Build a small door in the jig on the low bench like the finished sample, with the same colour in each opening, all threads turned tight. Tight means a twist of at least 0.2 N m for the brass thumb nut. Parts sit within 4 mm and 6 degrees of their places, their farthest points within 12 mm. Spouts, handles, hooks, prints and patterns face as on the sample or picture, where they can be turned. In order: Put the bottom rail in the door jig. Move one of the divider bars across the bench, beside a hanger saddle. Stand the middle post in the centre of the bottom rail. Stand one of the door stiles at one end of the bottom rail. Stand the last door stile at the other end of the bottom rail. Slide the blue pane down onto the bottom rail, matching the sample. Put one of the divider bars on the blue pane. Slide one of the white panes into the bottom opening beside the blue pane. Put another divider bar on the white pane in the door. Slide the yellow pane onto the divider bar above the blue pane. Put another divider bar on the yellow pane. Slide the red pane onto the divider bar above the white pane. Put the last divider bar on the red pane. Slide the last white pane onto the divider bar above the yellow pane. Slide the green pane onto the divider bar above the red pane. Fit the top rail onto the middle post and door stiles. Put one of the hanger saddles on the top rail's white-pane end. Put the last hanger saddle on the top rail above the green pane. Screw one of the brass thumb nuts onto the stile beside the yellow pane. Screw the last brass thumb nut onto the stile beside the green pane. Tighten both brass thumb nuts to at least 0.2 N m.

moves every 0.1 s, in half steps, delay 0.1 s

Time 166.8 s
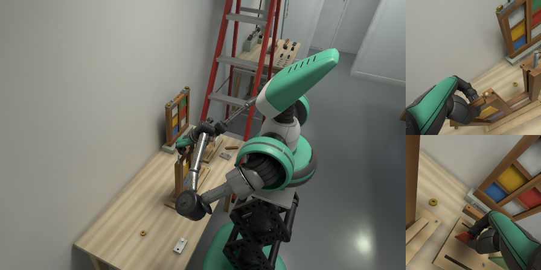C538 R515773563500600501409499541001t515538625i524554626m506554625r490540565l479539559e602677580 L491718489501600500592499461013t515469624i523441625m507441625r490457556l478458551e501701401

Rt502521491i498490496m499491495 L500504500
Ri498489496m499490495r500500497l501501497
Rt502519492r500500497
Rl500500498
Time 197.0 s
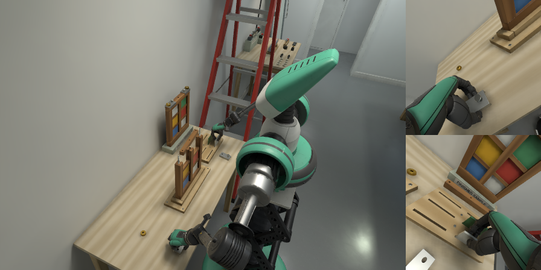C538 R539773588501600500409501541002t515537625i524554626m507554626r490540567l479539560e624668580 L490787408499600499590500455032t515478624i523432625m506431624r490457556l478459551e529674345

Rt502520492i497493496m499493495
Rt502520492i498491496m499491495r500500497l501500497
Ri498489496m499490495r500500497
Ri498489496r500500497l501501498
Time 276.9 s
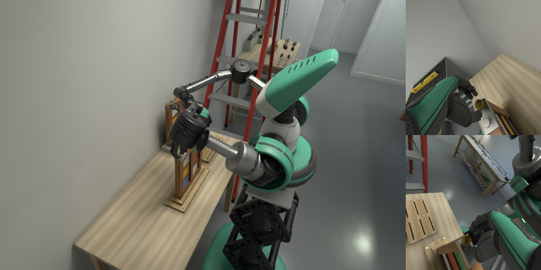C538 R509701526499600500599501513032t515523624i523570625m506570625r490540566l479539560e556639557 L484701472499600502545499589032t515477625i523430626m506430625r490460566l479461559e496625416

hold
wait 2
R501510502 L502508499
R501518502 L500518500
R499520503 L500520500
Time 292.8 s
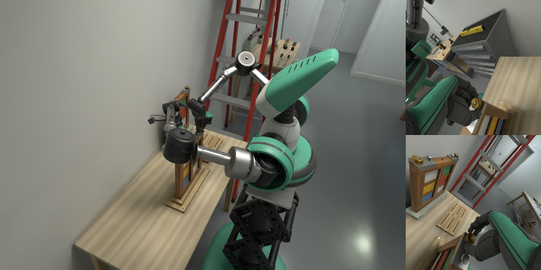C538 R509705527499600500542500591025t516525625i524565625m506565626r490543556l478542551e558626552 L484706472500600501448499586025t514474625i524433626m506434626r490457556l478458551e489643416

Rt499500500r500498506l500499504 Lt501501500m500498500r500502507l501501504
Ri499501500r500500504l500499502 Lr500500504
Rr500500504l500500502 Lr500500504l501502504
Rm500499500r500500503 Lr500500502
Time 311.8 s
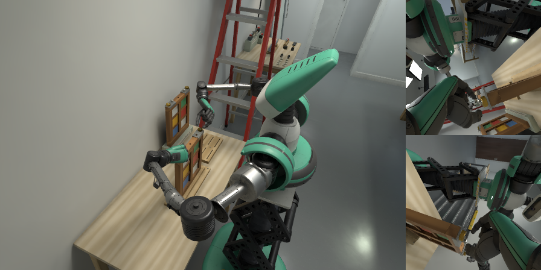C538 R510702528454548425586501448013t515526623i516566625m506543573r490540565l479539559e590671579 L484702470492548588400499491016t515476624i516434625m506457573r490460565l479461559e506660360

R503504501476500514500 L503506501527502501500t500501500e512538492
R503504501485500510500e506528495 L501504502521500501500e513546494
R500502500488498508500e503532492 L503502501516502501500e515554495
R499504498488498508500e501542488 L503502501514502502500e520562500
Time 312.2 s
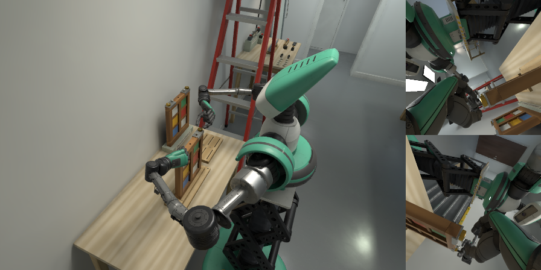C538 R510702528451530418586501449018t515524624i515570625m506543574r490540566l478539560e593680578 L485702470492529595400499492018t515477624i515430625m506456574r490460566l479461560e510671358

R500502500490500507500e503540488 L499502498512498501500e521558499
L497502495
R502500499498500501500
L500498500502500499500
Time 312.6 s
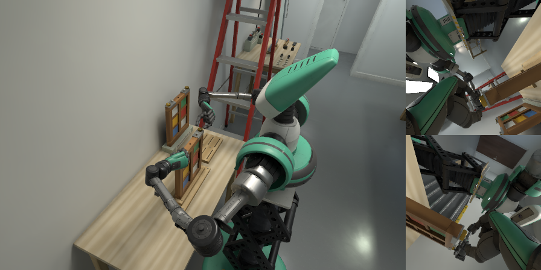C538 R510702527450525417586502449018t515524624i515570625m506544574r490540566l478539560e594685576 L485703470492525597400499492019t515477624i515430625m506456574r490460566l479461560e513679357

hold
hold
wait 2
R500508500 L500508500
R498520501499500498500e498518492 L498518501e501516506
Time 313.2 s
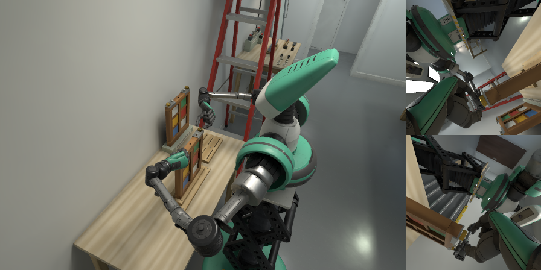C538 R510702527450525417586502449018t515524624i515570625m506544574r490540566l478539560e594685576 L485703470492524597400499492019t515477624i515430625m506456574r490460566l479461560e513679358

R497524499e497524488 L496524502498500501500e502522508
R497522499e498522490 L494520501e502520508
R498512501 L496512500
R500504500
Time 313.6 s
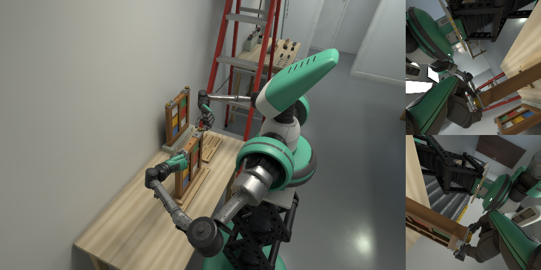C538 R510707528450525417586501449018t515524624i515570625m506544574r490540566l478539560e593689574 L484708470492525597400499492019t515477624i515430625m506456574r490460566l479461560e513683359

hold
Rt501503500i500497500 Lt500497500i500503500
Rt501505500i500495500 Lt500495500i500505500
Rt500505500 Li500505500
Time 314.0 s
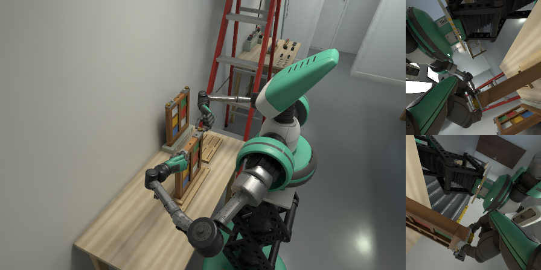C538 R510707528450525417586501449016t515525624i515569625m506543574r490540566l478539560e593689574 L484708470492525597400499492017t515475624i515431625m506456574r490460566l479461560e513683359

Rt500504500i500495500 Lt500496500i500505500
Rt500501500i500499500 Lt500497500i500505500
Rt501515495i502484495m500500499r500500498l501500499 Lt500494499i501508498
Rt503531487i505469486m500500497r500500497l501500497 Lt502477492i504524491m500500498r500500498l500500498
Rt505542478i508459477 Lt504462482i507537480m500500497r500500497
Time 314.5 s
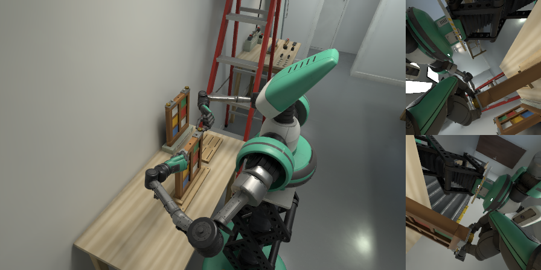C538 R510707528450525417586501449010t515530624i515565625m506543574r490540565l479539559e593689574 L484708470492525597400499492011t515472624i515436626m506456574r490460566l479461560e513683359

Rm500500497r500500497l501500497 L500498500500504500500t505458478i508540477m500500497l501500497
Ri507459477m500500497r500500497l501501497 L497498499500516500500t505458478i508541476m500500497r500500497
Rm500500497 L496500500500528500500i508541476m500500497r500500497l501499497e480536543
Rm500500497r500500497l500500498 L494500501500534500500t505460479m500500497e476544556
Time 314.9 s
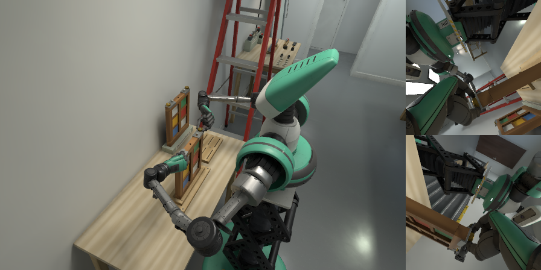C538 R510707527450525417586501449007t515532623i516565625m506544570r490540562l479539556e593689574 L484708470497525597400499497008t516469623i516436625m507456571r490460563l479461557e512684361

Rt505539480m500500497l500500498 L494498501500534500500i509543475m500500497r500500497l500500498e474542563
Rm500500497r500501497l500500498 L494498501500534500500m500500497l500500498e475538565
L494498501498532501500m500500497r500499497l500500498
Rm500500497r500501498l500501498 L496498502498520501500e487516542
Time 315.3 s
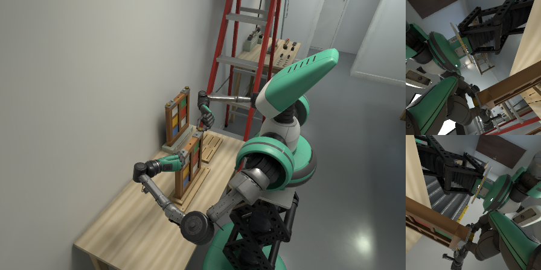C538 R510707528450525417586501449008t515532623i516565625m506544567r490540559l479540553e593689574 L483708470522525595403499522008t516468623i515435625m507456567r490460559l479460554e507693374

L500498500m500500497l500499498
Rm500501498r499501498 Lm500499498r499499498
hold
Rm500501499l500501500
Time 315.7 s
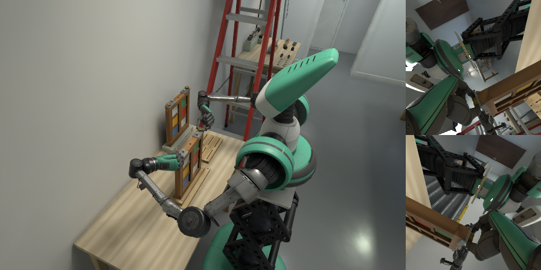C538 R510707528450525417586501449008t515532623i516565625m506544564r490541557l479540551e593689574 L483708470530525592405499531008t516468623i515435625m507456564r490459557l478459552e505695379

R500500500500504500500 Lm500499499r500498499l500499499
R502500499500516500500e528508502 L502498499502492499500
R505498496500528500500 L504498498502484499500
R509498496500534500500e563510503 L505498497500488500500e514506482
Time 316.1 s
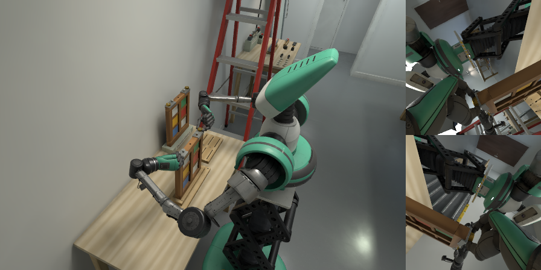C538 R509707528446525419583501445008t515532623i516565625m506545563r490542556l478541551e596690574 L483708470527525593404499528008t516468623i515435625m507455563r490457556l478458551e506695378

R509500496500534500500e564512501
R505500496500534500500e564506499
R503500496500532500500e558502497
R504500498500520500500
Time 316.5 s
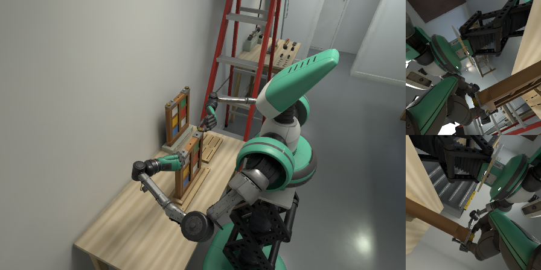C538 R510707527428525436567501425008t515532623i516565625m506545563r490542556l478541551e609691575 L484708470522525594403499523008t516468623i515435625m507454562r490457556l478458551e508696376

hold
hold
hold
Rt504531487i506467485r500501500 Lt503469487i507535484
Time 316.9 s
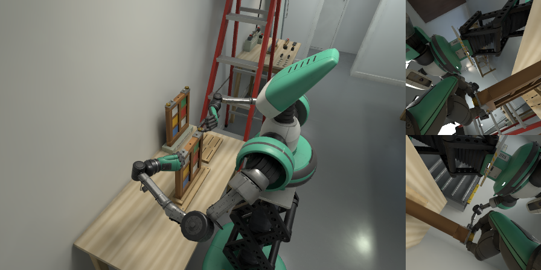C538 R510707527422525442560501420008t515532623i516565625m506545563r490542556l478541551e614691575 L484708470523525594403499524008t516468623i515435625m507454562r490457556l478458551e508696376

Rt501511497i501488497 Lt501489497i502513497
Rt500499500i500501500r500499500 Lt500501500i500499500
Ri500502500r500499500 Li500498500
Rt500499499i500502500 Lt500501500i500498500
Rt500499500i500502500 L500500500t500501500i500498500
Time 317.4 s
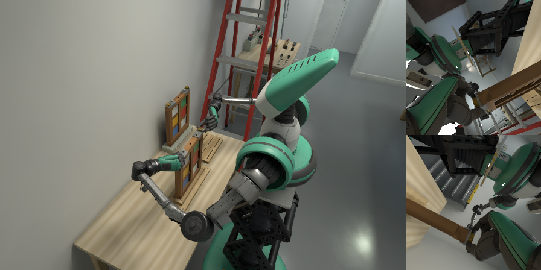C538 R510707527422525442560501420012t515529624i515567625m506545563r490542556l478541551e614691575 L484708470522525594403499523012t516471624i515433626m507454562r490457556l478458551e508696376

Rt501495500i501504500m500500502r500500501l500499501 Lt500506500i500495500m500501502r500501501l500501501
Rt500494500i500505500m500499506r500500503l500499504 Lt499507500m500502506r500501502
Rt500496500i500503500m500498507r500499504l500499503 Lt499505500i500498499m500502507r500502506l501502505
Ri500499500m500499507r500499507l501499506 Li500501500m500501507r500501504l501501504
